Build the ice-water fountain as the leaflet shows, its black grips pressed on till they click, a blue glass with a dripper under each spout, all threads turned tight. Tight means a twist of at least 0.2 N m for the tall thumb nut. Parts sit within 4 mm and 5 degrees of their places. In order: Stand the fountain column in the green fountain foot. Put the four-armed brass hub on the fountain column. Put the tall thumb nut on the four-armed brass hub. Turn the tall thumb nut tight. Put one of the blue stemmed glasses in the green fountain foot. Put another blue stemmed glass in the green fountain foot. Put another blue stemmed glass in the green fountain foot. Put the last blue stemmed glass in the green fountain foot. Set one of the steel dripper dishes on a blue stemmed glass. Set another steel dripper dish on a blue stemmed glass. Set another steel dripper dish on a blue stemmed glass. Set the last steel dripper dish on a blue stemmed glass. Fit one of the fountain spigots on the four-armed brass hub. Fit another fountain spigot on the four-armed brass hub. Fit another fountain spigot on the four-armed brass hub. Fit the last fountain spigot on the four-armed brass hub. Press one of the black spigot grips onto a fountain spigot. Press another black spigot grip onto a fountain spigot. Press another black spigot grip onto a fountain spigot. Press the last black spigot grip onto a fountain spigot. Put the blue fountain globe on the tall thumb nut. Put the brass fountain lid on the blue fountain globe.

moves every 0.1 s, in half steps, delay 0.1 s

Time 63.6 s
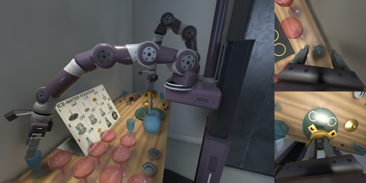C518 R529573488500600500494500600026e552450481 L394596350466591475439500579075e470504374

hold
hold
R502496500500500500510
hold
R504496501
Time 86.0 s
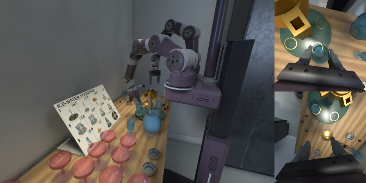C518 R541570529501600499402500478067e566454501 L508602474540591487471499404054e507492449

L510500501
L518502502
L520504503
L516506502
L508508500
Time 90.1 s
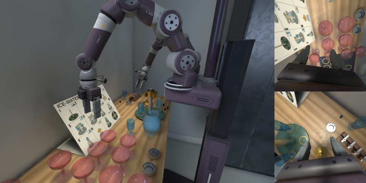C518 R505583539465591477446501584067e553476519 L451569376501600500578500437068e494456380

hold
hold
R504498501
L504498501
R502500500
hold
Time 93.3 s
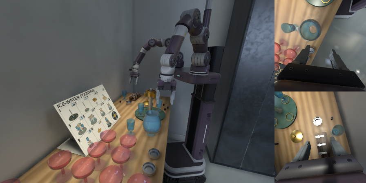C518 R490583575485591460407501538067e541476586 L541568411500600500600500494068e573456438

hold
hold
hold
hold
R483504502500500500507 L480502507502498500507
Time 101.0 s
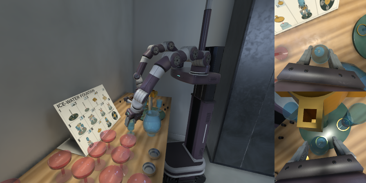C518 R519604506530591471427502431080e538495539 L491608421474591533579500561052e549509431

R498454508500502502500 L497460526500506500500
R490450514 L496462555500516498500
R471462532502504500500 L503470577500526500500
R447486553503510503500 L517478595500538500500
R431508567505516505500 L539482599500550500500
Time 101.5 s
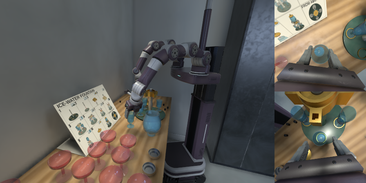C518 R514594511527592471425501434080e538486542 L491600434479591536587501549052e547500436

R425520576507522506500 L568486589500558500500
R422526579507524506500 L591488573500562498500
R422530579508526508500 L606492554500564498500
R423534575510524509500 L614496539500566498500
R428538571509520506500 L618496530499564498500
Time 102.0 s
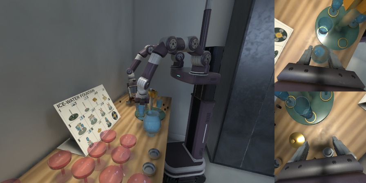C518 R492600531517594472413501451080e531494555 L513598454500591541600502495053e548488445

R441542561507516506500 L616498523499558498500
R458546545505510505500 L608500521500548498500
R475546527 L591504525500538498500
R489542512501502502500 L571506530500528498500
R500532502 L546508532500516498500
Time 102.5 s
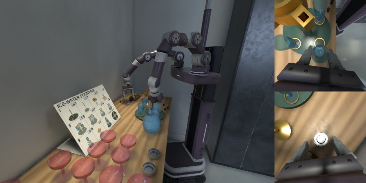C518 R480612544512596474408501460080e526511563 L540598461519591536587501451052e552480449

L516512533
L500510525
R502498499500500502500 L499504512
hold
R502498500
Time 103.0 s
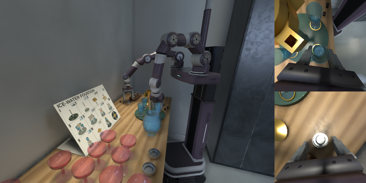C518 R480615544511596474408500460080e526515563 L543601467521591535585501447052e551482453

hold
R502504500 L500502502
R502518499500502500500 L494510509
R504526499 L493516511
R504528499 L499516506
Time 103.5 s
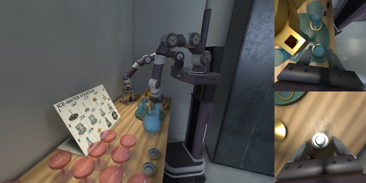C518 R480618543511596474408500461080e526517563 L542603468521591535585501447052e550483454

R502526500 L502512500
R502524500
R504516501
R502506500
L502500500
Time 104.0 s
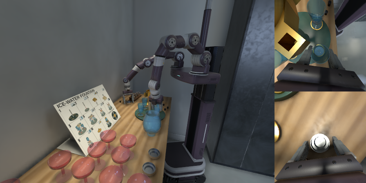C518 R480625543511596474408500461080e527524563 L542605468521591536585501448052e549485454

hold
hold
R504498501500500500460 L502500500500500500528
R504498501500500500460
R502498500500500500460
R502498500500500500490
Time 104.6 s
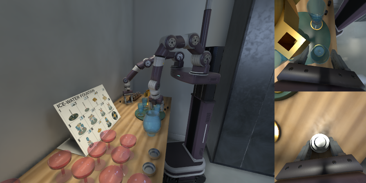C518 R480625543511596474408500461058e527525563 L542605468521591536585501448081e549486454

R504486499500500500490 L500490498
R510468501500500500490 L496474491
R528456505500488500500 L494456484
R556454508500468500500 L491444477498498501500
R580456512500448500500 L486434466498486501500
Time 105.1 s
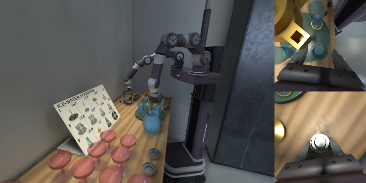C518 R483619544511596474409500458058e527516563 L541600466521591536585501448080e550481453

R597458514500428498500e509422488 L481426452496472501500e517472488
R604462514501416496500 L484430432493456502500
R600466513500412498500 L487438412491444504500
R595470509500410498500 L495454398489436501500
R589472506500410498500 L502468387488428499500
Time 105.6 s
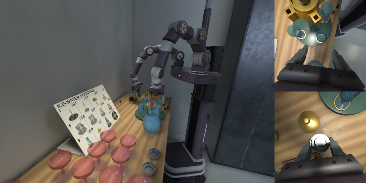C518 R507609547523596487455499411058e531495559 L536582450507593535597501477080e561467446

R584474503503410497500 L507482382488424499500
R578476501502410499500 L512492381490420498500
R575476496500410498500 L513500382493416496500
R572476491500412498500 L511506383495414497500
R569476487500412498500 L507512382498414500500
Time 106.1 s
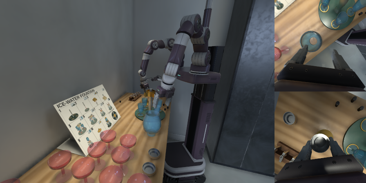C518 R529603547525596510538500408058e540483549 L538577418487596524587500549080e573464432

R565476481500412498500 L503518383499414504500
R560476474500412498500 L494526385500414508500
R556476467500412498500 L483530386501414513500
R550478457500412500500 L472536390502416517500
R542478447498414500500 L461542393499420520500
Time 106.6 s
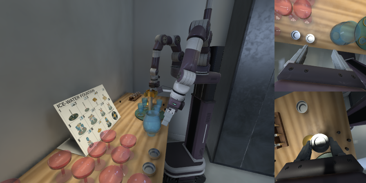C518 R546596540508596527595501468058e555474534 L537583386469595508524500597080e578474418

R536480439499414498500 L450550403495424521500
R528482431500412498500 L440556413492430523500
R520484422499412498500 L436560428491438520500
R512484412498414500500 L438562443489446518500
R504488404498416500500 L448562462490460514500
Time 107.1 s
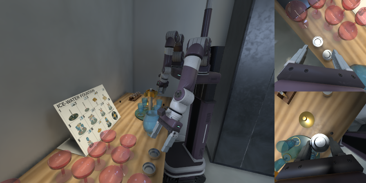C518 R555591521486596524587500550058e573469522 L523598360456588480457499590080e574496411

R497492398498420500500 L464560479492476508500
R491496405498432500500 L478552488495488505500
R488500417498448500500 L490542498
R489508439498468501500 L498528501
R490518465498486501500 L500512502
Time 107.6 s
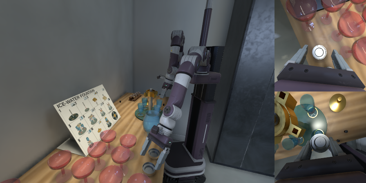C518 R554589496474596510535500594058e580470513 L515614354456584467439499579080e568515412

R496518484 L501500504498500501500
R499508496
hold
hold
hold
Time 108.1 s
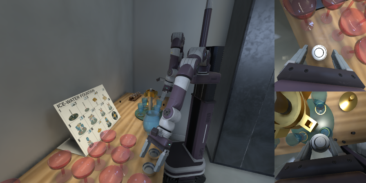C518 R553593490473596508529501596058e579473511 L514615354456583466439500579080e569517413

R501500502
hold
hold
L503496505
hold
hold
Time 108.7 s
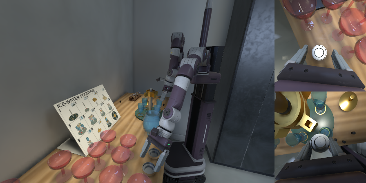C518 R553593490473596508529501596058e579473510 L514615354456583466439500579080e569517413

hold
R496502516 L503510503
R489504526 L503524503
R486504530 L501528502
R488506530 L501526502
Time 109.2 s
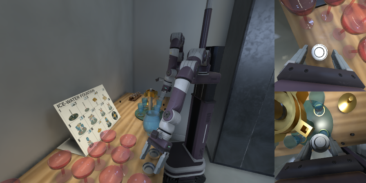C518 R551594493473596507529501596058e578474512 L515619354456583466439500579080e569520413

R492510523 L501524502
R497514512 L503522503
R501518504 L503512503
R501520502
R501512502
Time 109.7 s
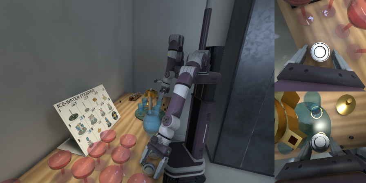C518 R549598497473596508529500596058e576477513 L514625354456583466439500579080e569527413

hold
hold
hold
R503500503500500498522 L501498502498500500460
L501498502498500500460
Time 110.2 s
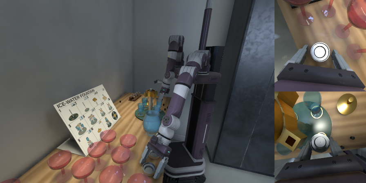C518 R549599497472596507529501596059e576478513 L514625354456583466439500579080e569527413

L503496503500500500460
L503496503502502500490
R501496502 L503494503500500500490
R506480501 L505478505500500500490
R513462505500502502500 L506456508500502500500
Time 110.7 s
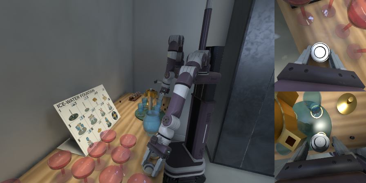C518 R549598497473596508529500596080e576478513 L515625354456583466439500579058e569527413

R522454520500510502500 L514438520501512496500
R528456542500522500500 L520428534504526493500
R530464569502544500500 L527420550507542487500
R530476594503564503500 L533414564508556484500
R527490604503578503500 L537412575509566482500
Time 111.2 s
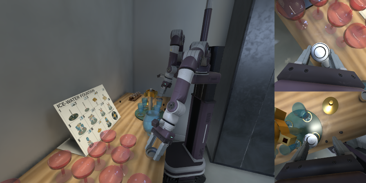C518 R556588508475596514552501586080e580467519 L519607362455586478460502591058e571507413

R523498605505584503500 L539414584507574479500
R516504599506586501500 L538420588503580478500
R514508592506586501500 L535426591501582480500
R510512589506586500500 L532432595500584484500
R508514584506586500500 L530440600499586487500
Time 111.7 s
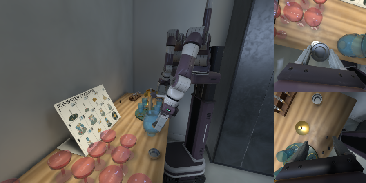C518 R560588534492595532597501523080e575466527 L528585384467594509530502595058e574481416

R505516580506586500500 L525450605500588494500
R501518577506584500500 L522460609503588497500
R497520576506584500500 L517474614506588500500
R494522573504584499500 L514488617510586502500
R490524572505584497500 L509502620516584502500
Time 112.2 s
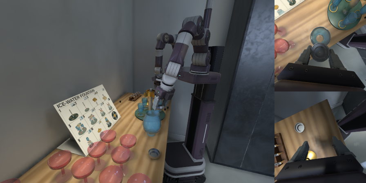C518 R560594556521593530583500444080e557471540 L533575413485595529590501543058e572467428

R486524573505584497500 L506514621520584501500
R479528575503584497500 L504530616521580499500
R472532578503582497500 L505540611521574497500
R466534576503576497500 L506546600519562497500
R463538571502564499500 L507546586516552496500
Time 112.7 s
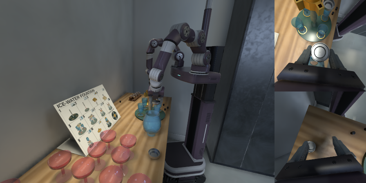C518 R554602576541591506517499401080e542480569 L534582444515587546596499471058e560473437

R467540558502544500500 L511542571512538495500
R475542541502524500500 L516538558507526496500
R487540519 L518528542504514499500
R497536505 L515518529
R500520500501500502500 L511508513
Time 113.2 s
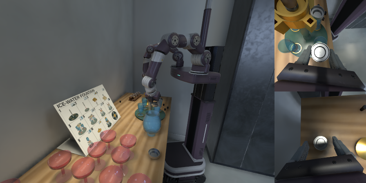C518 R548613588543590494488499401080e538492587 L537592460531583547584499446058e550483446

hold
L502498500
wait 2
R502500500
L502498499
R500500500 L502500499
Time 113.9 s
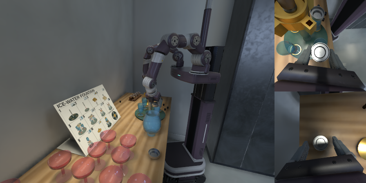C518 R548615588542591494487499401080e537495587 L538593461530583547584499446058e550484447

hold
hold
hold
R502512500 L510500511
R501526502502500500500 L517502523
R501530504 L517504529
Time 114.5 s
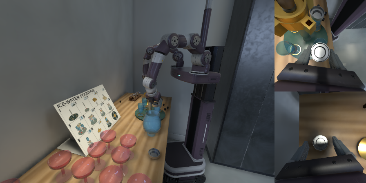C518 R547616588542591494487499401080e537496587 L538594462530583547584499446058e550484447

R501528502 L515504529
R502528500500500500500 L512508517
R502524500 L508512508
R502514499 L503518503
L502520500
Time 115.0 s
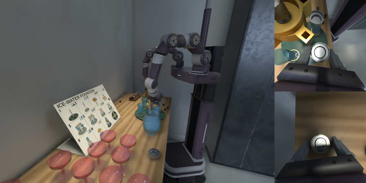C518 R547624588542590495488500401080e536504588 L541596468530583547584499446058e549484450

L502512499
hold
hold
hold
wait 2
R502496499
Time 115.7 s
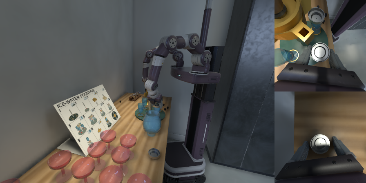C518 R547625588542591495487500401080e536505588 L541599468530583547584500446058e549487450

hold
R500498500
hold
hold
R502498499500500500460 L502502500498500500522
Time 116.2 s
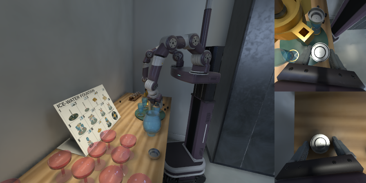C518 R547625588542591495487500401080e536505587 L541599468530583547584500446058e549487450

R502498499500500500460
R502498500500500500460
R502498500500500500490
R502494499500500500490 L500496498
R499478496500500500490 L496482491
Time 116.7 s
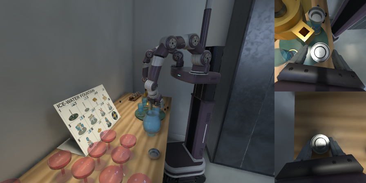C518 R547625588542590495487500401057e536505588 L541599468531583547584499446080e548487450

R495458488 L493466480500498502500
R484448467500506500500 L489454468497494503500
R473450446500512500500 L490448458495490503500
R461452424500520500500 L497444439488478505500
R453452408500526500500 L502446420481466510500
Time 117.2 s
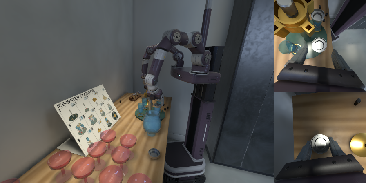C518 R542613579542591493481501402057e536495582 L539588460525585546588500452080e552479447

R447454400498530500500 L508452405475456510500
R445458397496534499500 L512462396473448508500
R444460395498536500500 L510474389474442504500
R444460395498538500500 L506486386475440500500
R444462395498536501500 L500498385480438497500
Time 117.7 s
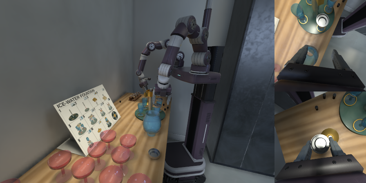C518 R528601551538591482453502412057e535487565 L540578432501595531600500498080e567464438

R445464393498534501500 L494508385486434499500
R450468397498532500500 L487522387492434498500
R455472402498528500500 L480532392496434499500
R464478413496520501500 L474544399498436501500
R477486426498514501500 L468552405501438504500
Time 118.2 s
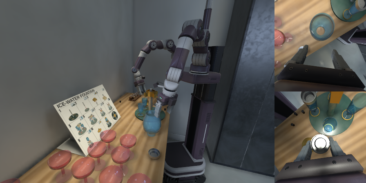C518 R514593523531591472430502428057e535484551 L537583401488597520582499557080e572471425

R495496445 L464562415503442505500
R509506463 L461570424501446504500
R509504482 L464574437499454506500
R505500497 L469574453499464506500
L478570472499476504500
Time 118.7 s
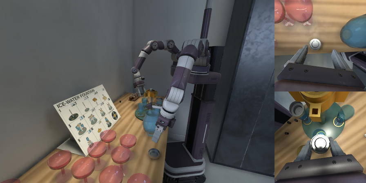C518 R513592511530591470427501432057e536486544 L527602379477596514546499589080e570495413

L487562486497486503500
L495550497
L500538502498498501500
L501522504
hold
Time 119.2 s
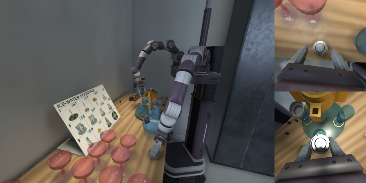C518 R514592511530591470427501432057e536486544 L524616376475596511538499593080e569513411

hold
hold
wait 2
R503498505
L501496504
hold
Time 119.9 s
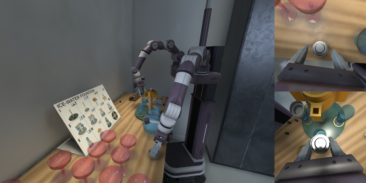C518 R514593512530591470427501432057e536486544 L524617376475596511538500593080e569514412

hold
hold
R510502492 L501510502
R519504482 L501524502
R524506479 L501528502
R523506481 L501526502
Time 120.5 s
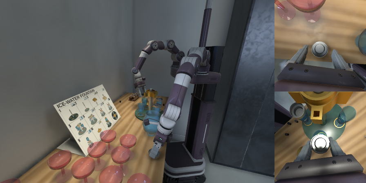C518 R515593510530591470427501432057e537486543 L524619377475596511538500593080e569517412

R515508489 L501524502
R507514498 L501520502
R503518503 L501512502
R501518502
R501512502
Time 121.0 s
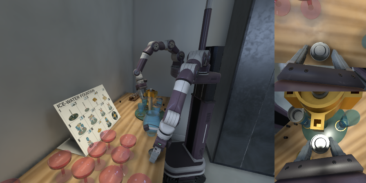C518 R519597506530590470427501432057e538488540 L524626377475596511538500593080e569524413

hold
R503502503
hold
R503502503500500500516 L501496502500500500460
L501496502500500500460
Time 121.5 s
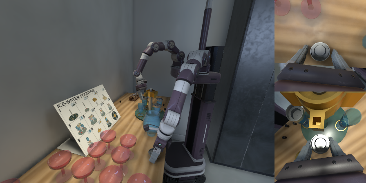C518 R518598506530590469427501432057e537489540 L524626377475596511538500593080e569524413

L501496502500500502460
L503496503500500502490
R500494502 L503494503500500500490
R494480507 L501474502500500500490
R489464518 L501452502500502500500
